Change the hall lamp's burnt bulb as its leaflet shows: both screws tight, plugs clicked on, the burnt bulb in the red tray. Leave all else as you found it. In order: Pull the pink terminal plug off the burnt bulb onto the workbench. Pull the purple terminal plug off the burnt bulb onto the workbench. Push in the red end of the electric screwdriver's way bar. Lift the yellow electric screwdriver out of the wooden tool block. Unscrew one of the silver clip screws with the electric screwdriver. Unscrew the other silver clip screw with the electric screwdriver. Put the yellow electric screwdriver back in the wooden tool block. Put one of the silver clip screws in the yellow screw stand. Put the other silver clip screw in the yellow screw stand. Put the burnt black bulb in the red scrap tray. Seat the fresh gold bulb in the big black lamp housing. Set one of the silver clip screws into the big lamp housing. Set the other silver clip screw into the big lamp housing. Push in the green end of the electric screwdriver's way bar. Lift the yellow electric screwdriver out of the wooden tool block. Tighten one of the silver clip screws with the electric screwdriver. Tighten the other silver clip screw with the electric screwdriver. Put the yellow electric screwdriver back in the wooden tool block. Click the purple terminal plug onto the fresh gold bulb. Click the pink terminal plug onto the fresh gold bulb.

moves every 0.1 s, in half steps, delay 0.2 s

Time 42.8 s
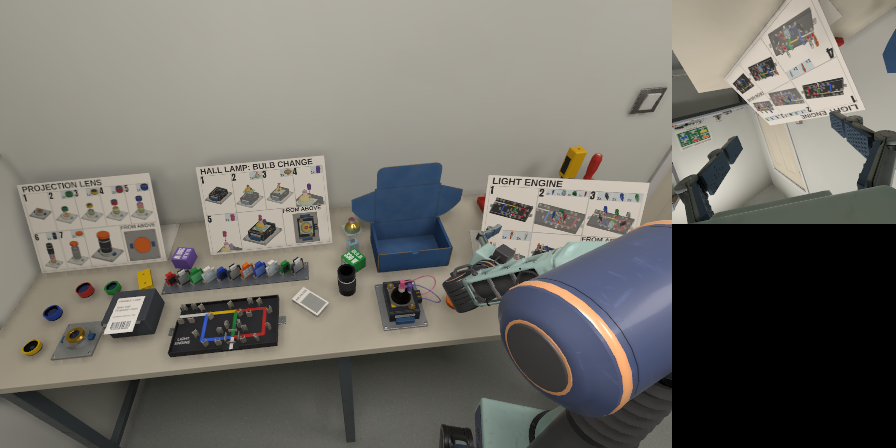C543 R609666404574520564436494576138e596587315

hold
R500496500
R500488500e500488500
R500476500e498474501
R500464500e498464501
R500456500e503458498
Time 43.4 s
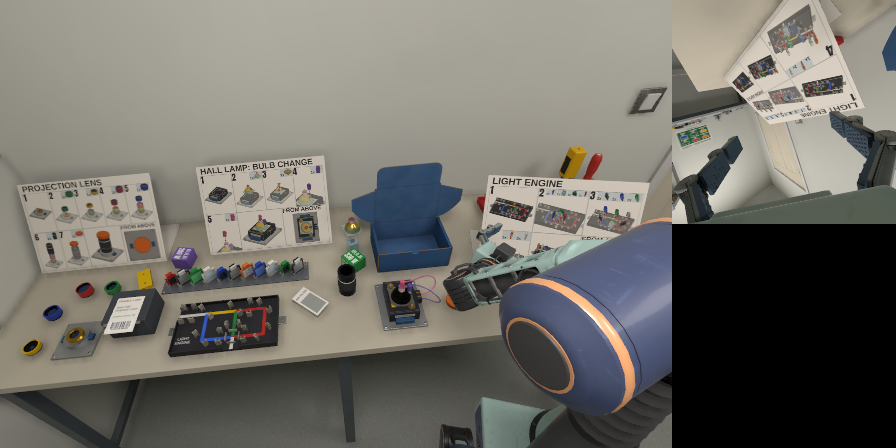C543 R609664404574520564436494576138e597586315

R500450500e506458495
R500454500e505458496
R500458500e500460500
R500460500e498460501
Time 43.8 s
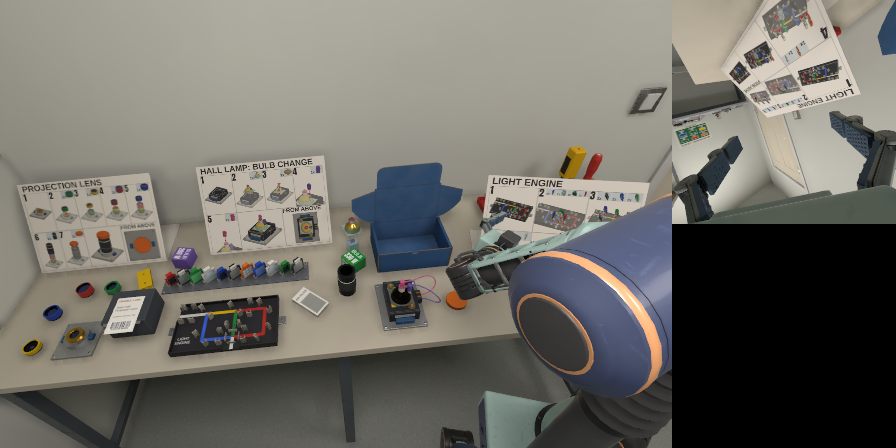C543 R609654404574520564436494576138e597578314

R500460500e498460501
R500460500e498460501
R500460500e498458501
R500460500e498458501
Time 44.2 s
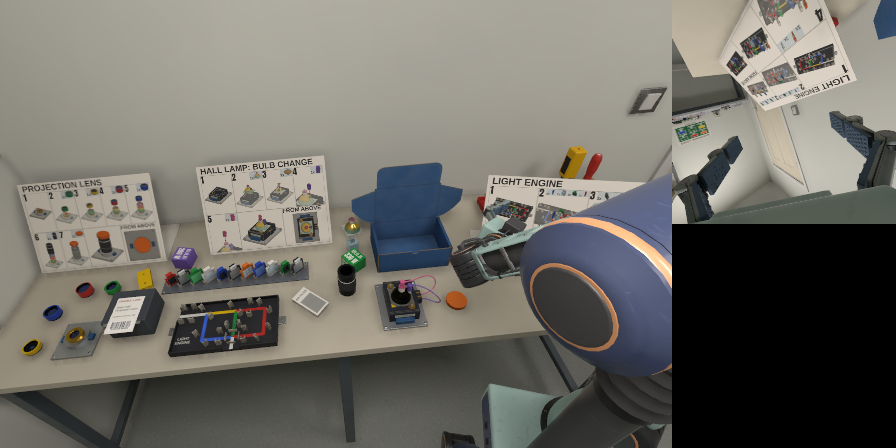C543 R609645404574520564436494576138e597569314

R500458500e500460500
R500460500e500460500
R500458500e500458500
R500460500e498458501
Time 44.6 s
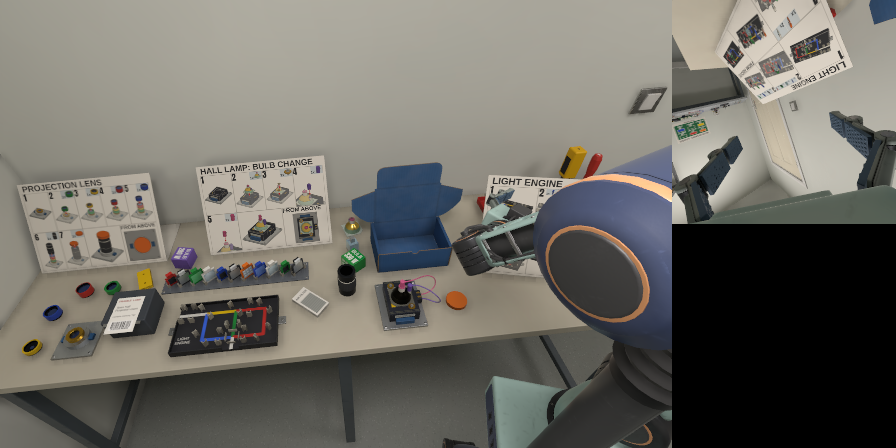C543 R609636404574520564436494576138e597559314

R500462500e497460502
R500468500e495460507
R500476500e492466509
hold
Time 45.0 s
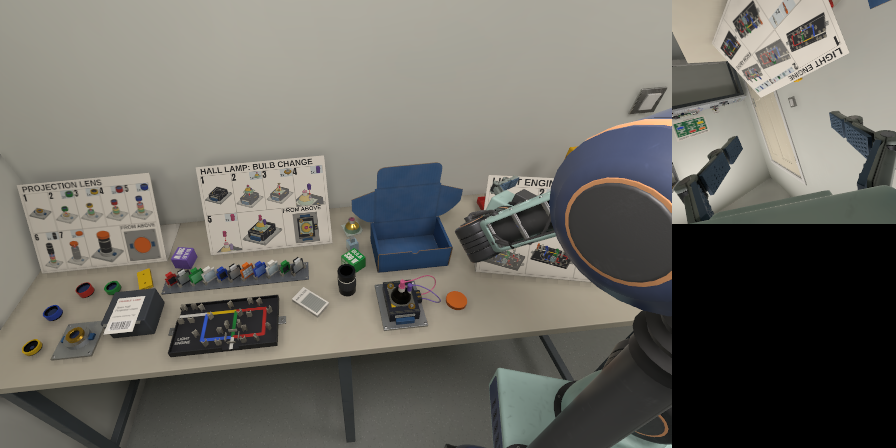C543 R609627404574520564436494576138e597550314

hold
hold
hold
R500498500
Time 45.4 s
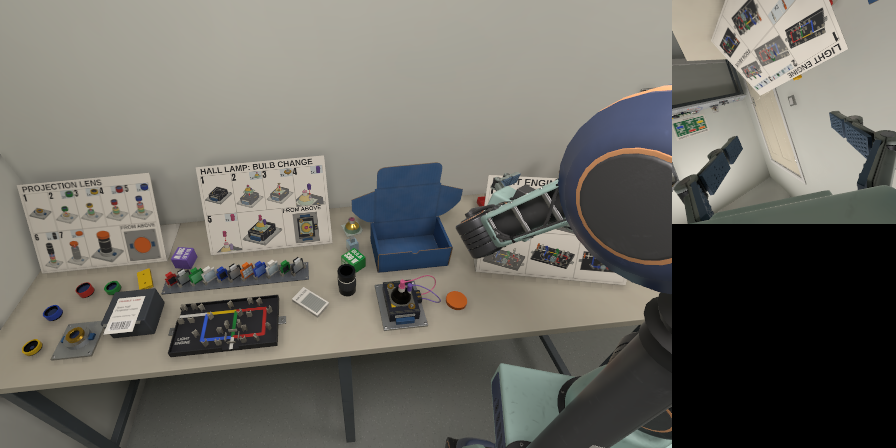C543 R609626404574520564436494576138e596546316

hold
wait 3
Re507500505
hold
R500502500
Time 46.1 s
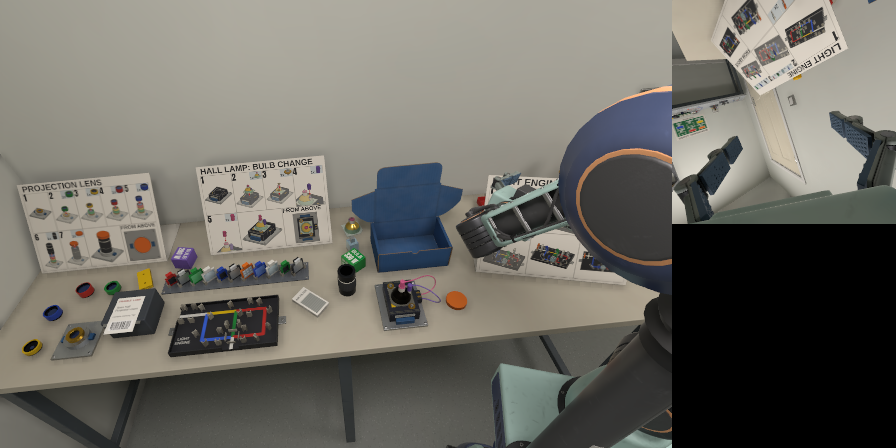C543 R609625404574520564435494576138e596546315

R491506495501498504500
R484512490502498512500
R475520484501498520500
R472520484501498520500
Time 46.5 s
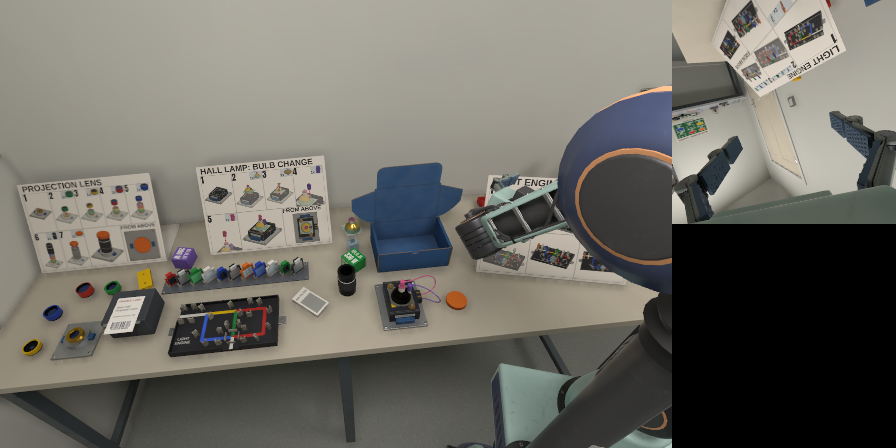C543 R607626403573522565435492576138e597546316

R484512490
R496504498500500503500
Re510498503
Re511498504
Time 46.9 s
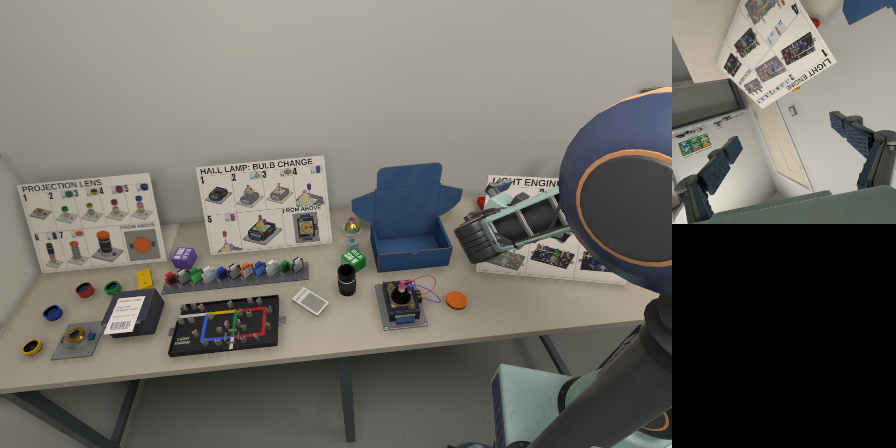C543 R603630400570529566435485575138e598546313

hold
Re509500505
hold
Re509498505
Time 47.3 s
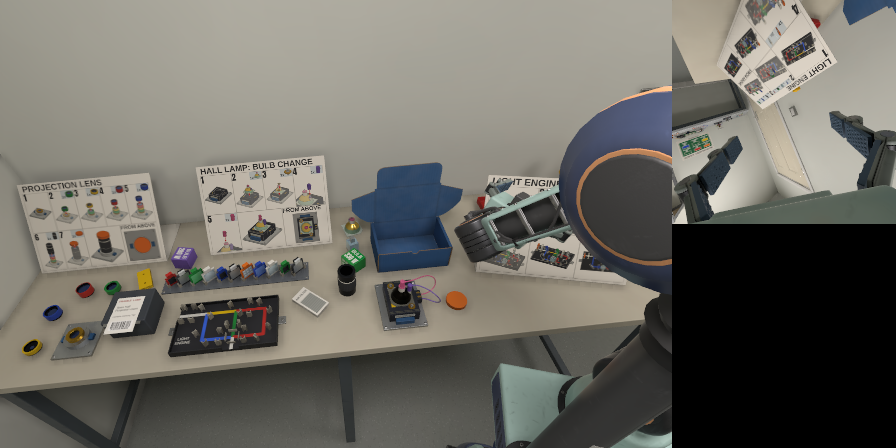C543 R603630401569529566435485575138e599546314

hold
Re509498505
Re511498507
Re513498510
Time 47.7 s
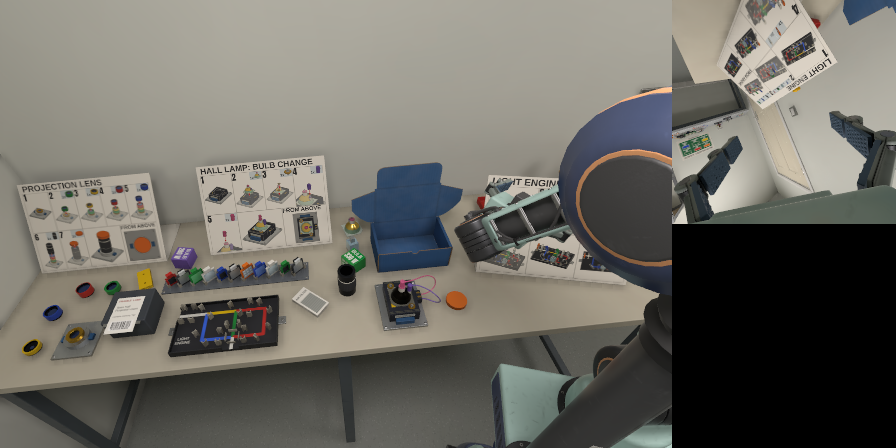C543 R603630401570529566436485575138e600546315

Re518500513
Re525500521
Re534502529
R500498500e545504544
Re560506562
R492504496502498512460e558504541
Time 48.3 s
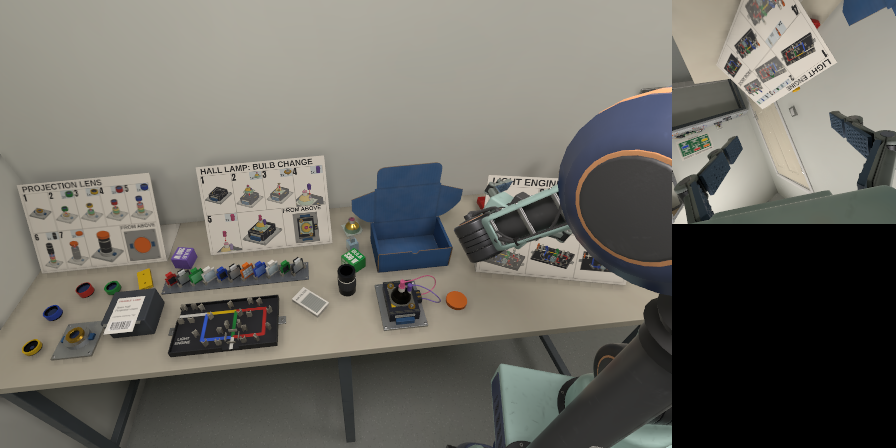C543 R603630401570529566436485575138e601546315

R476516486502496524460e535498490
R464528475499496531460e539500492
R457532475497496535460e570510526
R462530481494496538460e589520544
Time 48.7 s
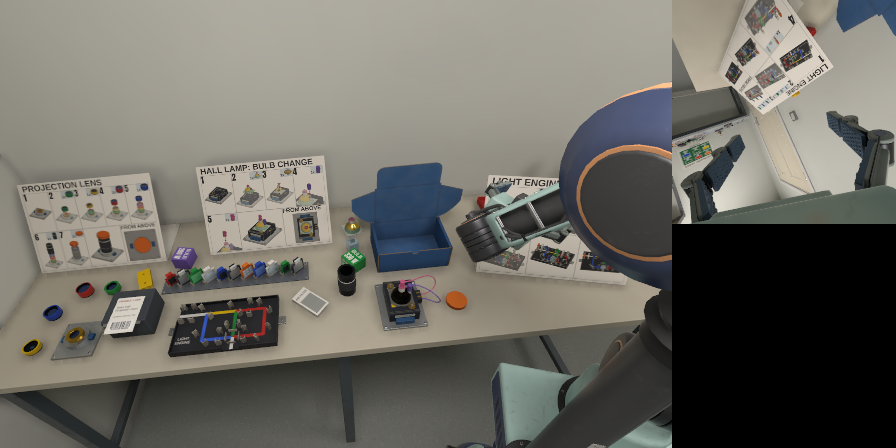C543 R601632399566535566436480574127e609546320

R468526485493496536460e586524541
R468524485493496536460e581528535
R467526491491496537460
R469526496490496536467
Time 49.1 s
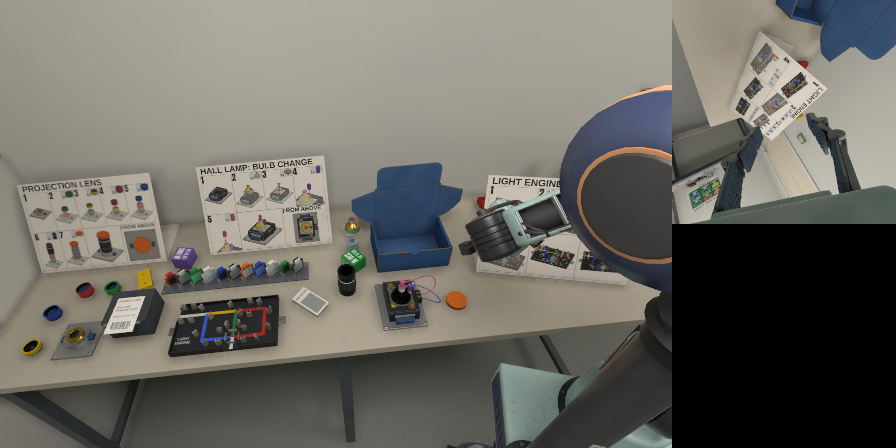C543 R593638394552553567441466573070e625550327

R470524501489496534500
R470522501487496536500
R473522501487496536500
R474520503486496534500
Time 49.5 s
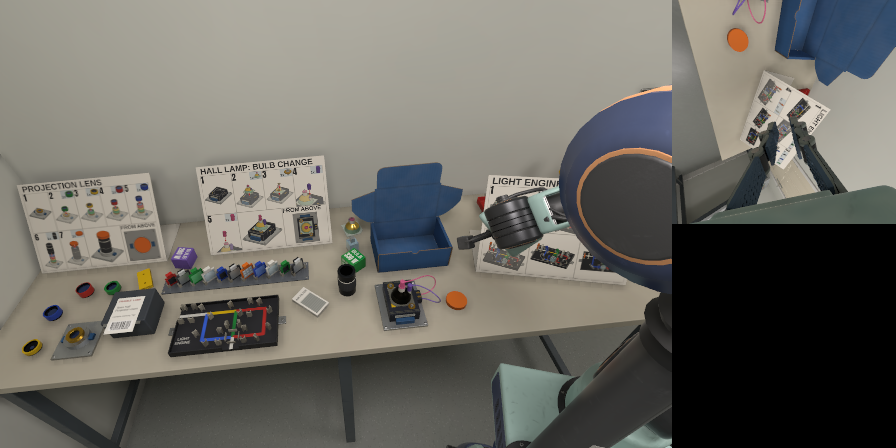C543 R586644393533570563449457575023e641557334

R473520501485498532500
R473520501485498532500
R474520503483498534500
R476520502483498534500
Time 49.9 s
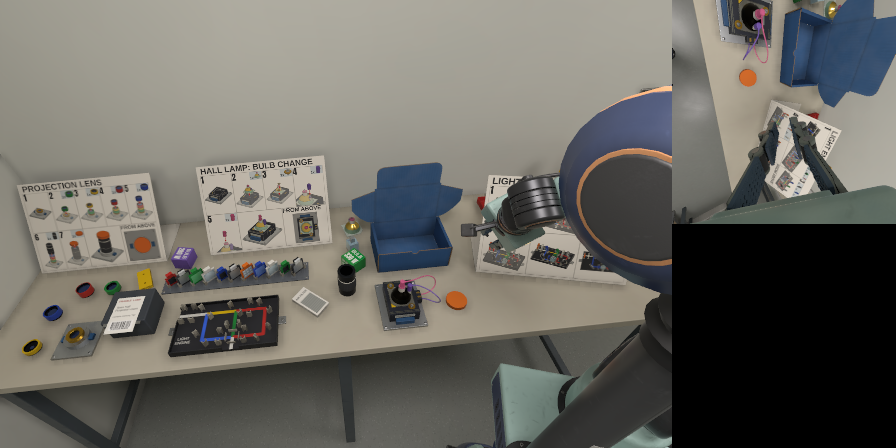C543 R580649393512583555459454579023e655567338

R476520502482498532500
R473520501481498531500
R471520502481498531500
R470522501481498531500
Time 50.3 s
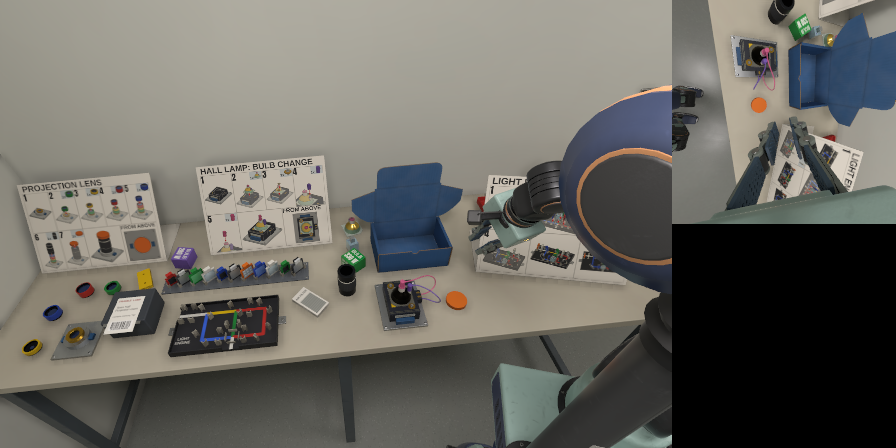C543 R574653393490590543469456584023e666579342

R471522505481498531500
R471522508478500530500
R470522514478500530500
R469524519477500529500
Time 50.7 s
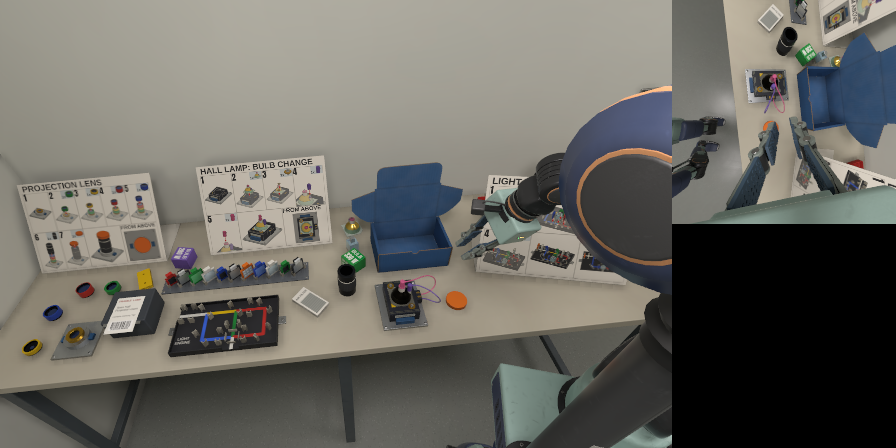C543 R567658394469591529477464590023e674592347

R469524525476500527500e511580537
R466526527476502527500e500582541
R464530531474504526500
R464530531475504523500
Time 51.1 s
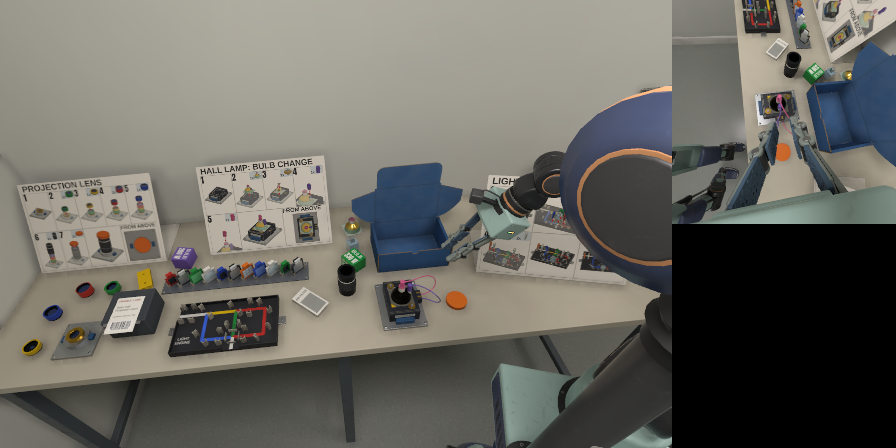C543 R561664398450586512484477596023e677609354

R464528531478504520500
R472524525482502517500
R480516516487502510500
R487510510494502505500
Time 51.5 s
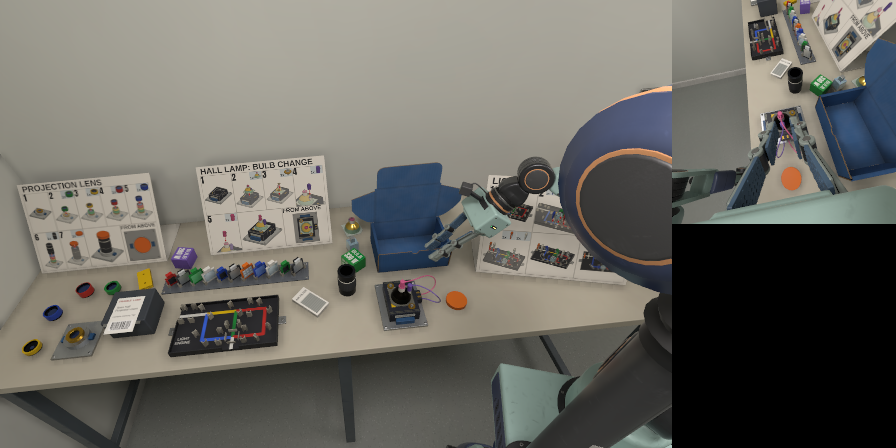C543 R552671404436577497489494599023e675624362

hold
hold
hold
hold
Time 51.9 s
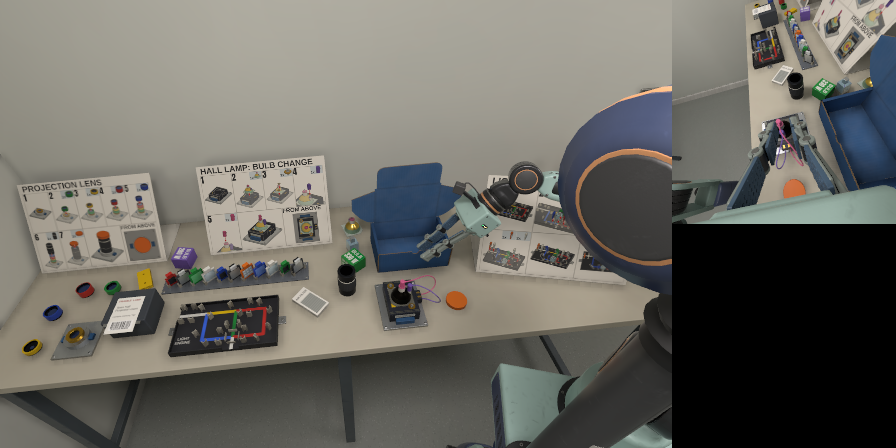C543 R549673406432573493490500599023e673629365

hold
Re500482497
Re497438492
R499500498e491406489
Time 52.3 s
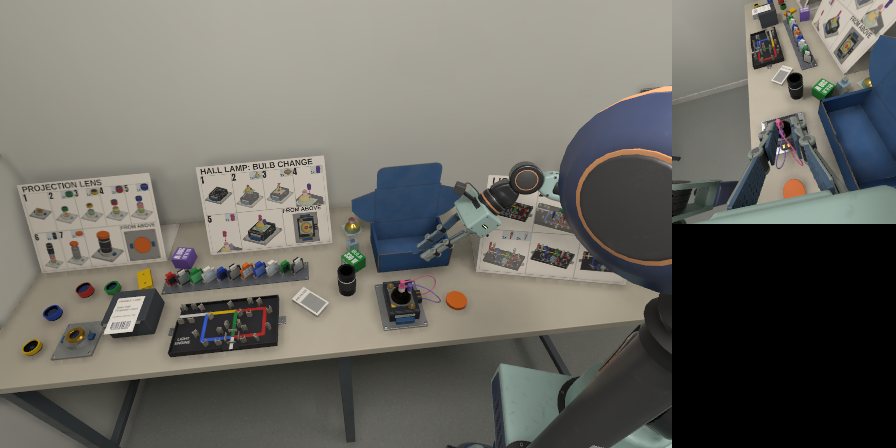C543 R549673406432573493490500600023e673629365

Re482396487
R499500498e474400487
Re472414487
R497500500e466418489
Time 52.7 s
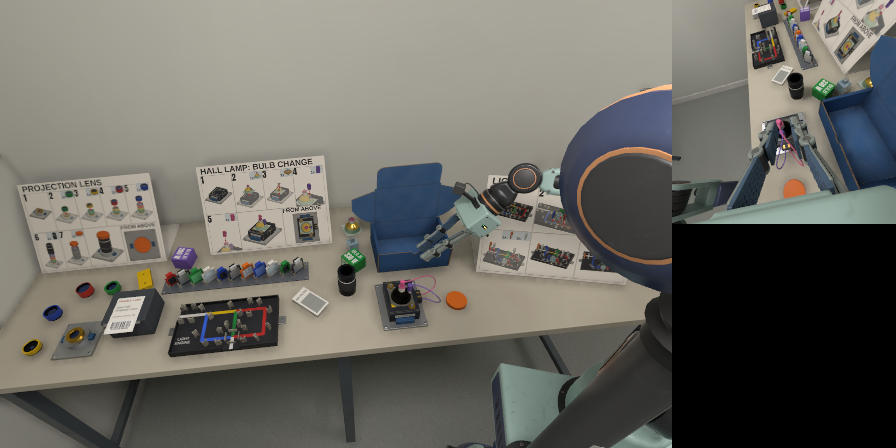C543 R549673406432573494490500600023e671611363

Re460424488
R500502500e458430490
Re458438490
Re451438490
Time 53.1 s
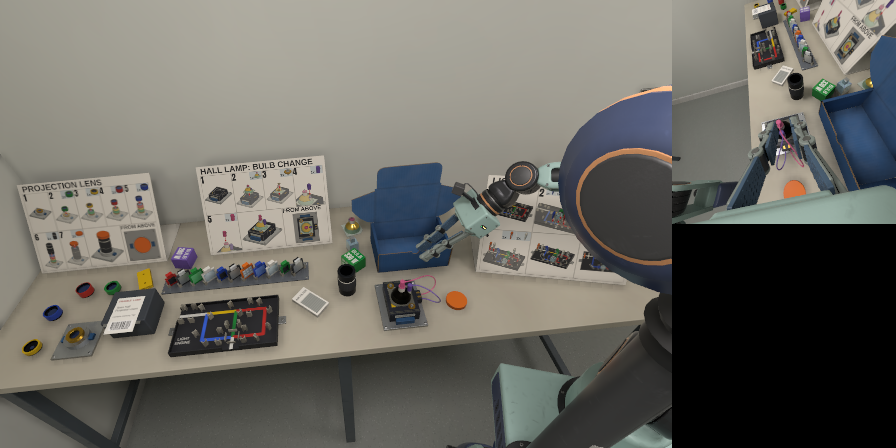C543 R549673406432573494490499600023e664593360

R499502498497500500500e450444491
Re448448493
Re448452493
R500500500e447456491
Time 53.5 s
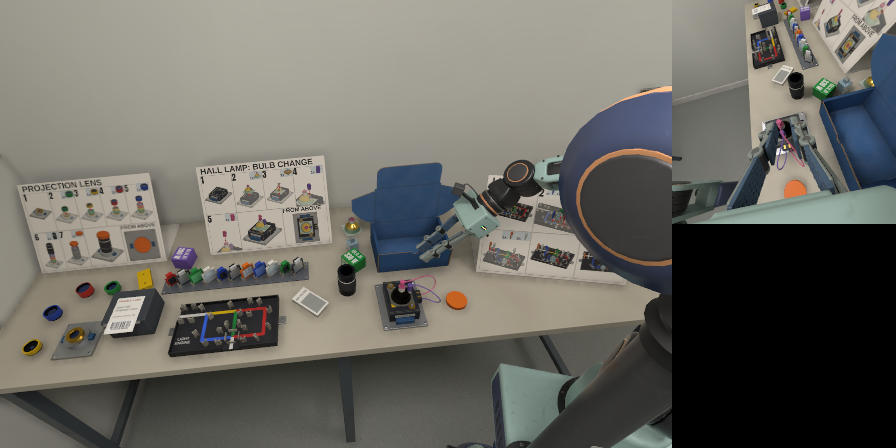C543 R549673406432573493490500600023e654580358

R499502498e444460491
Re440462492
Re438464493
Re435468493
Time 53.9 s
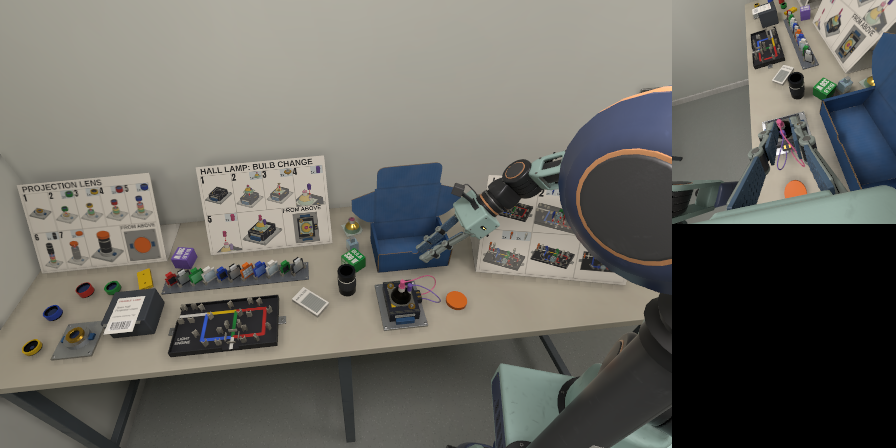C543 R549673406432573493490500600023e642570356

R497502500e437472494
Re437476494
R500502500e444482494
Re466490496
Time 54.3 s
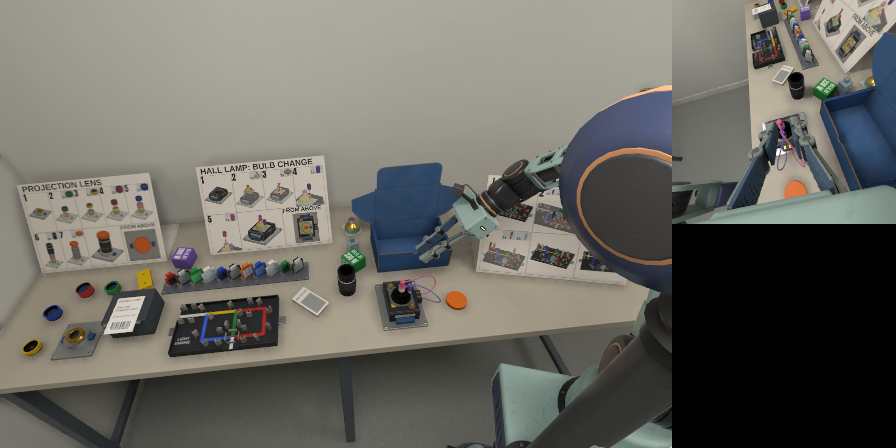C543 R549673406432573493490500600023e629563354

hold
hold
hold
hold
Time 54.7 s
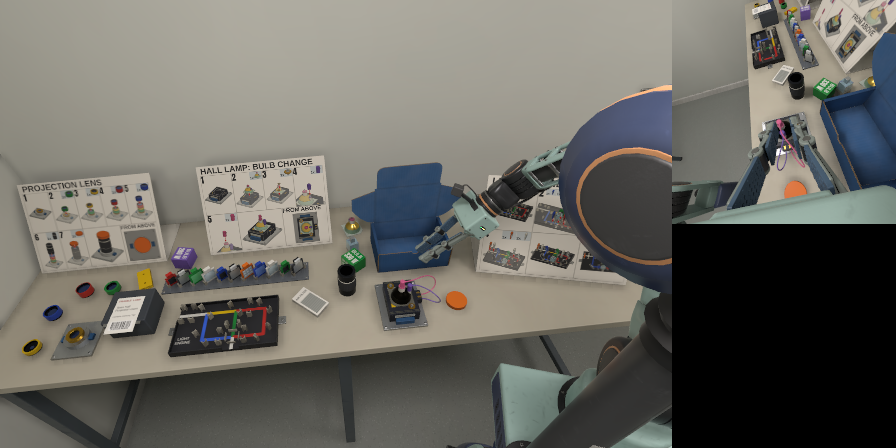C543 R549673407432573494490500600023e621560353

R497510492
R492524486
R484542480499500498500
R479554473
R474558474
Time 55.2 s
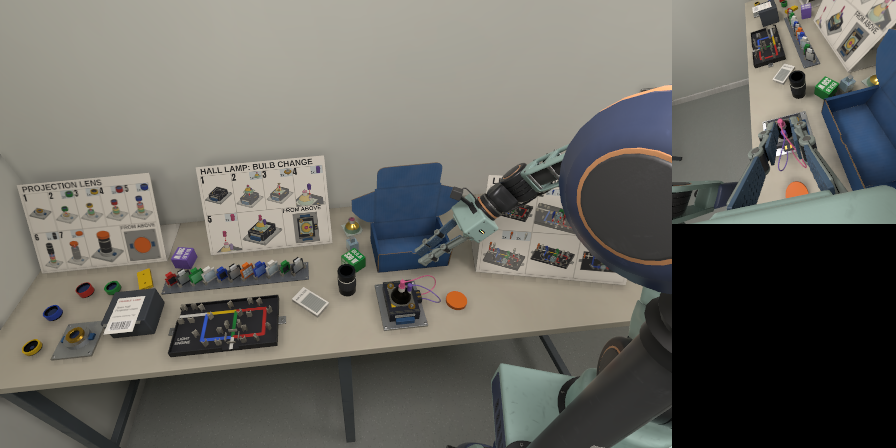C543 R548676405432573494490500600023e622561354

R475554479
R483540488
R489520496
R496508498
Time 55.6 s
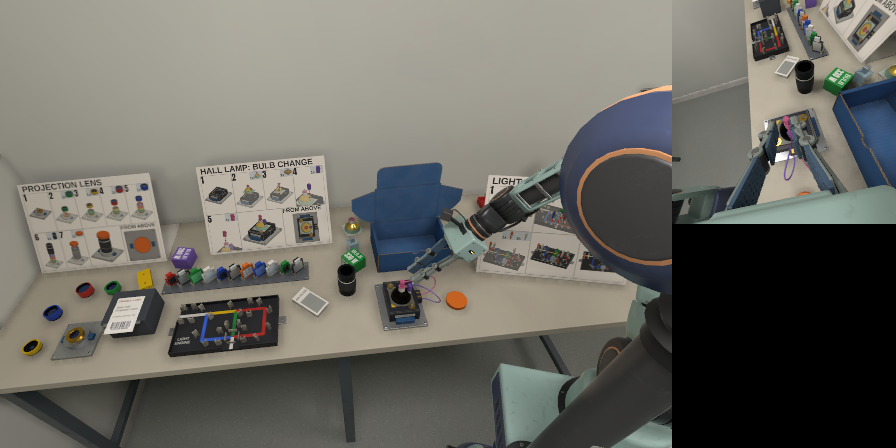C543 R543688400433573493490501600023e623567361

hold
hold
hold
hold
R497504505500502500500
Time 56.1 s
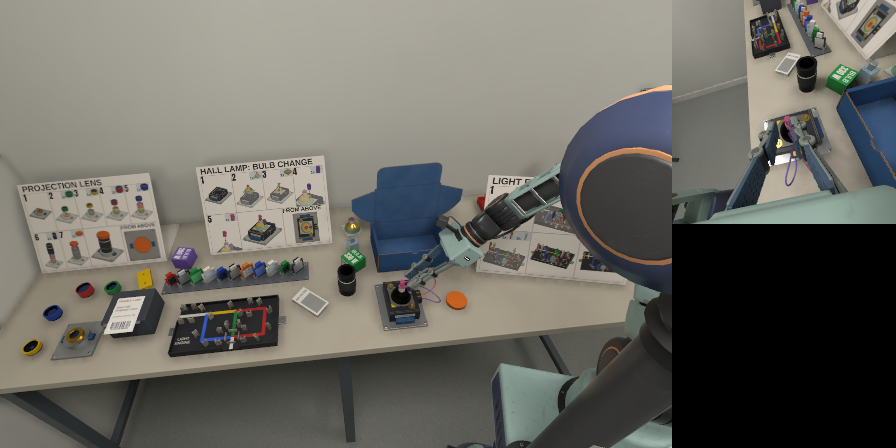C543 R542691399433574493490500600023e623569363

R495510509502502499500
R492514509
R489516506
R488514502
R490510500
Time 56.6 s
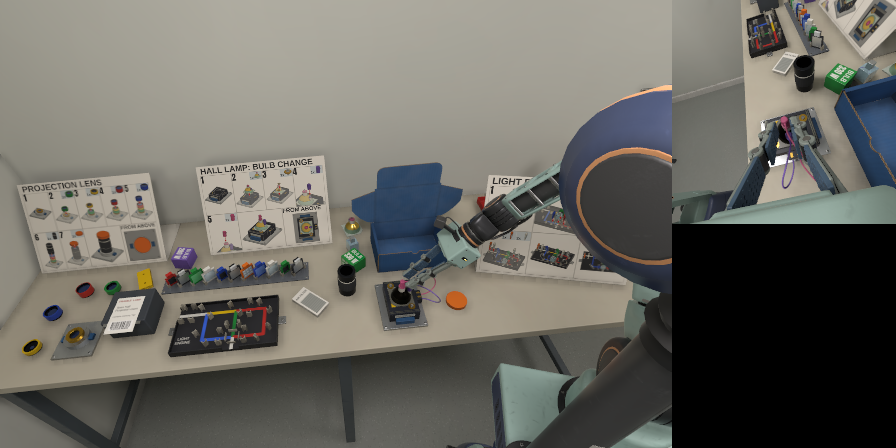C543 R541693401433574494491500600023e623570365

hold
hold
R500500500500500500477
R500500500
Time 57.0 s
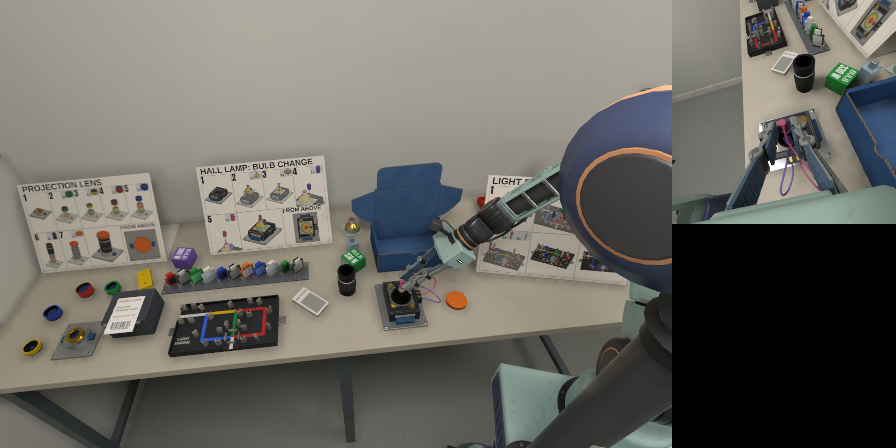C543 R539695401433574494491500600023e622572367

hold
hold
hold
hold
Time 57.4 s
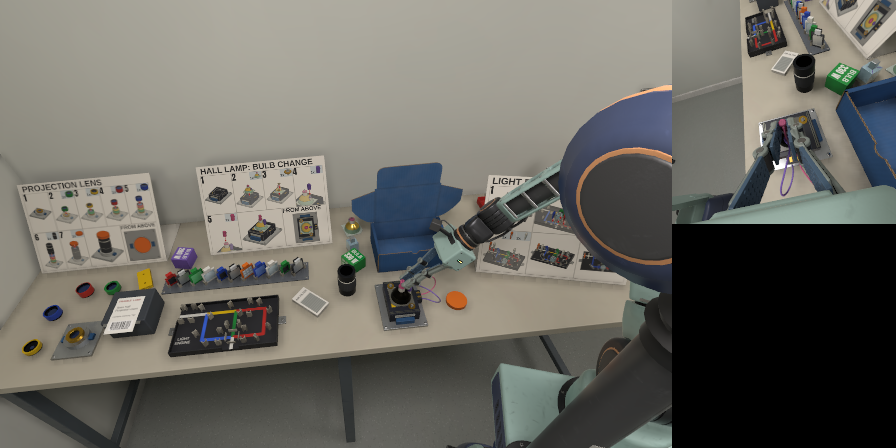C543 R539695401433574494491500600012e622572367

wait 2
R500496500
R500494500
R500488500
R500482500
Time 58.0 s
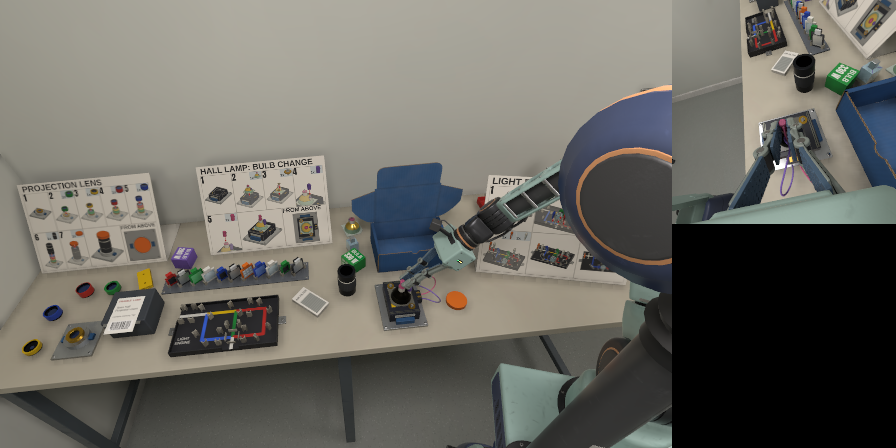C543 R539695401433574494491500600012e622572367

R500476500
R503480500
R500490500
R500494500
